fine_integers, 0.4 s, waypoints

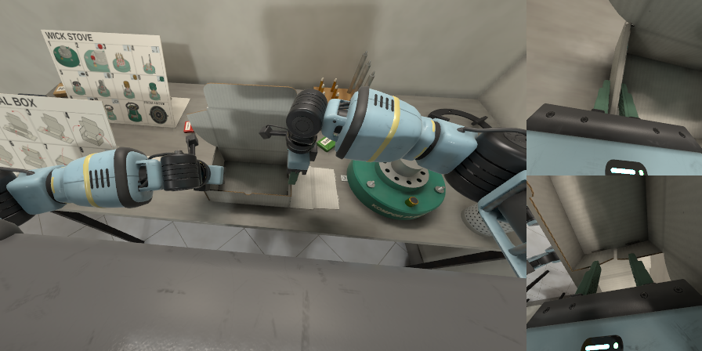R 487 -54 80, -1 1 -100, 100 -1 -1, 50. L 487 185 33, 52 -5 -85, -2 -100 4, 16. Base. Head 5 58. Camera 183 5 534, 53 5 -85, 8 -100 0
48657,-5394,8002,-22250,-22043,-23,5038,48733,18467,3331,29814,-214,8443,1633,0,0,0,841,10088

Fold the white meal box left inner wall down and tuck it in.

48728,-5525,7264,-22286,-22033,83,4891,48807,18809,2681,30507,-22,8508,705,-5,23,7,844,10087
